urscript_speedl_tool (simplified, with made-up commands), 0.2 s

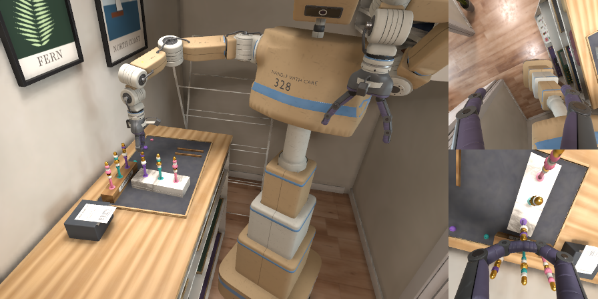R -312 624 942, 0 100 0, 7 0 -100, 0, tips 0 -6 129, 0 4 129. L 340 321 611, 0 100 0, -82 0 57, 126, tips 0 75 146, 0 -74 147. Base. Camera 806, 2 54 84, 100 -4 0

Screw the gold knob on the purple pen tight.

right: speedl(in_tool([0.017, 0.006, -0.018, 0.00, 0.00, 0.00]), a=5)
right: rq_move(255)
right: set_thumb([0.000, -0.054, 0.037])
right: set_index([0.000, 0.064, 0.062])
left: speedl(in_tool([0.001, 0.002, 0.000, 0.00, 0.00, 0.00]), a=5)
left: rq_move(0)
left: set_thumb([0.000, 0.000, 0.000])
left: set_index([0.000, 0.000, 0.000])
set_base([0.000, 0.000, 0.00])
